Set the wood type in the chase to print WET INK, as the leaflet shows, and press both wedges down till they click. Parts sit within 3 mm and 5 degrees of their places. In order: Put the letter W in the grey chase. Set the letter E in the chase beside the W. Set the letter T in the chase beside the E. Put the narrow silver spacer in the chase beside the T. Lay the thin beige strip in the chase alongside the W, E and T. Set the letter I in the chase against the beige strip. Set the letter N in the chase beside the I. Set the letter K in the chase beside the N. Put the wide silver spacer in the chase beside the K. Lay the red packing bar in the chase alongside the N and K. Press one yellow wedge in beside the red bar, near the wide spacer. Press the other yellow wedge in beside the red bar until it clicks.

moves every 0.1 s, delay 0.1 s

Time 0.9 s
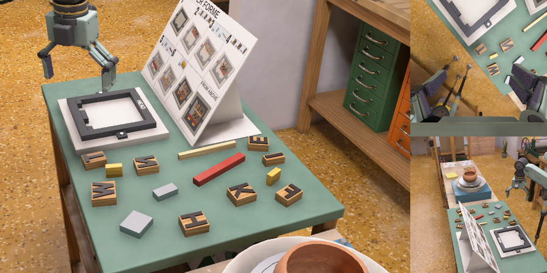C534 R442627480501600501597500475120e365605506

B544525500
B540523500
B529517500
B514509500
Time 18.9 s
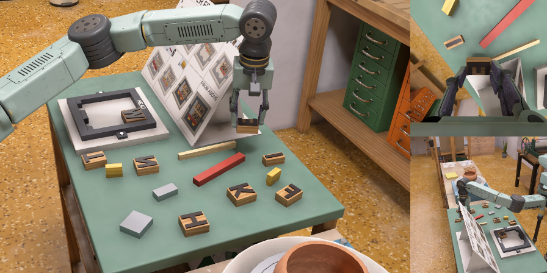C534 R529657499501599511400501501049e445618509

R453500470499494502500
R453500470499494502500
R454501471499495501500
R452501473499494501500
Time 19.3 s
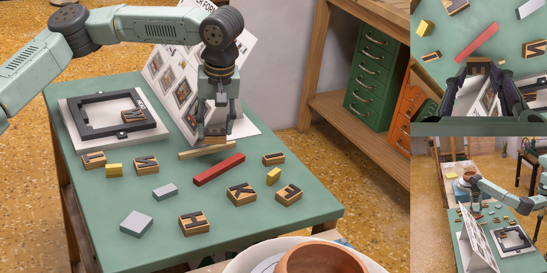C534 R510656486500599511400501493049e432616518

R450500479499493501500
R449500494499493501500
R450500509499493501500e461504518
R456500526499493502500e455505518
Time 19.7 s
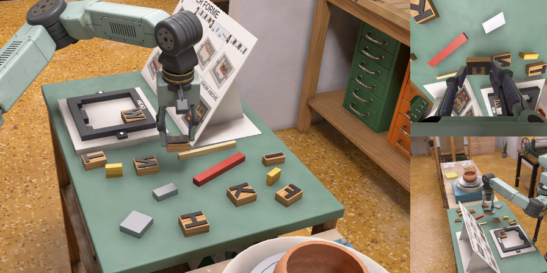C534 R489656480500599511401502484049e420614524

R465501538499493502500e449494512
R471501546499493501500e450493508
R475500549500494500500
R478500550500495500500
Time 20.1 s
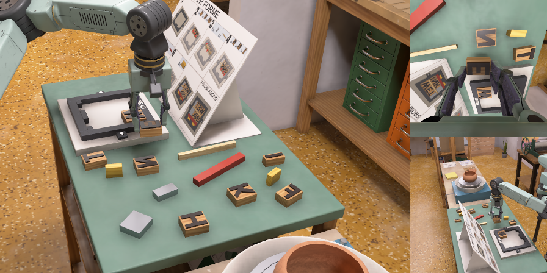C534 R474656496498600510403500474049e399613529

R477500550500495501500
R477500549501495501500e462493497
R478500549501495500500e463489494
R478501549501495500500
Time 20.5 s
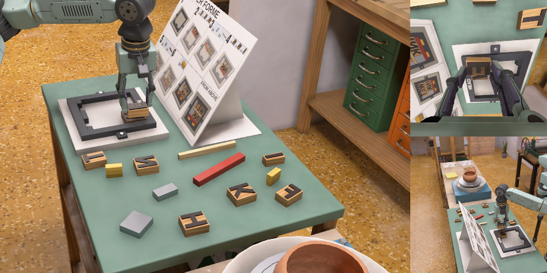C534 R464657517496599510406500467049e382615531

R479504546500495500500
R485508532500496500500
R492510517501498500500
R497507507
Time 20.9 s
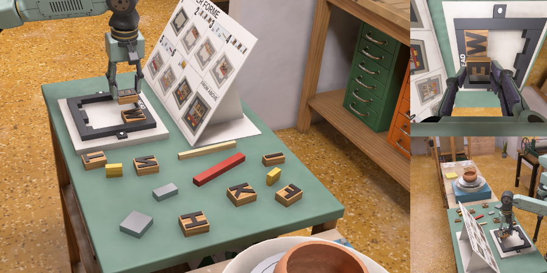C534 R457659533496600509408500461049e371616530

R499503502
R500501500
hold
hold
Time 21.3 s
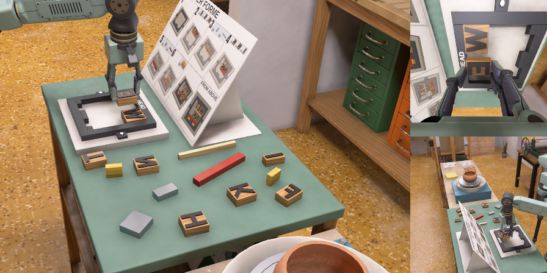C534 R456660535496599510408500461049e370617530

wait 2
R500503500
R500508501
R500512501
R501513500
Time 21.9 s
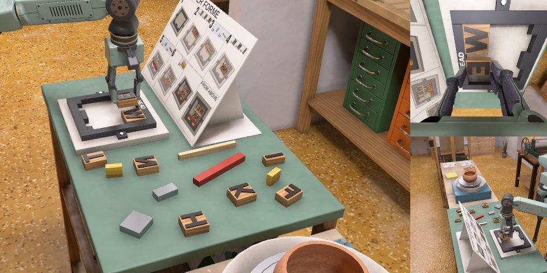C534 R456663535496599510408500461049e370618530

R502511499
R504508498
R504505498
R503502499
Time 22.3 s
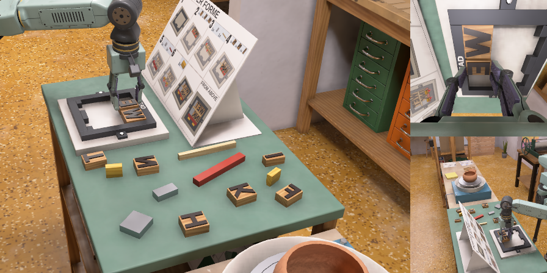C534 R457667534496599510408500461049e370620531

R501501500
R500502500
hold
hold
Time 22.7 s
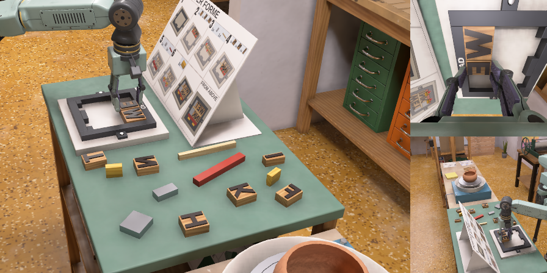C534 R458667534496599510408500461049e371620531

hold
R500500500500500500510
R500500500500500500505
hold
hold
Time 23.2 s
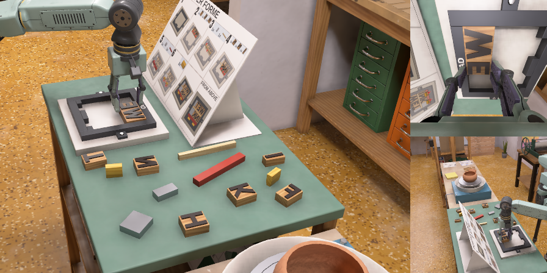C534 R458668534496599510408500461053e371621531

R500499500
R500495500
R500490500
R499484497
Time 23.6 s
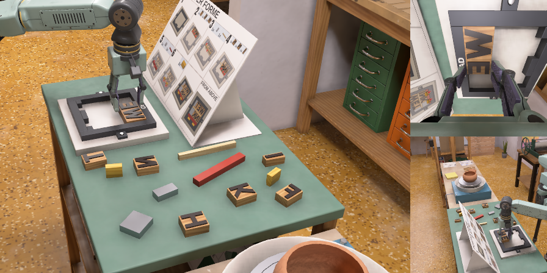C534 R458667534496599510408500461054e371620531

R498481491499500500508
R494484476
R490491461498499499500
R488496452497499499500
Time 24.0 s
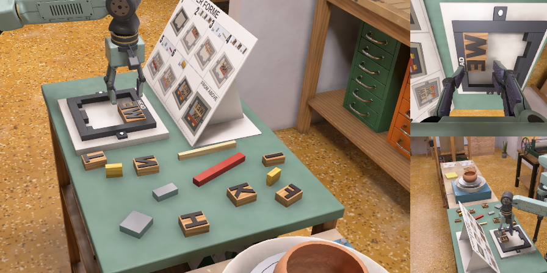C534 R457660529496600509408500461062e370617530

R488499450497499499500
R488500450497499499500
R487500451496499499500
R487500450496499499500
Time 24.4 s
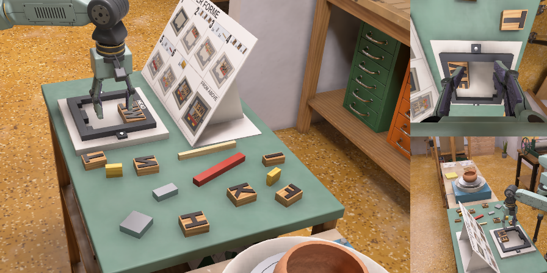C534 R452659509498600506408501460062e367615528

R488502452497499499500
R489505454497499500500
R490509459496499500500
R493512473
